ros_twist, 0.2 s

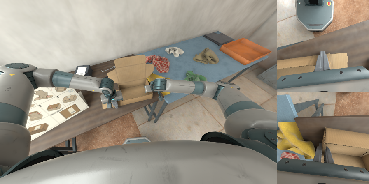R 560 -140 31, 49 8 -87, -16 99 0, 9. L 432 130 24, 0 0 -100, -17 99 0, 0. Base. Head -6 57. Camera 125 -7 678, 54 -5 -84, -10 -100 0

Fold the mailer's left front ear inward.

right_twist: {linear: {x: 0.000, y: 0.000, z: 0.000}, angular: {x: 0.00, y: 0.00, z: 0.00}}
right_gripper: {position: 0.007}
left_twist: {linear: {x: 0.134, y: -0.049, z: 0.001}, angular: {x: 0.00, y: 0.00, z: 0.00}}
left_gripper: {position: 0.000}
cmd_vel: {linear: {x: 0.000, y: 0.000}, angular: {z: 0.00}}
head: {pan: 0.00, tilt: 0.00}
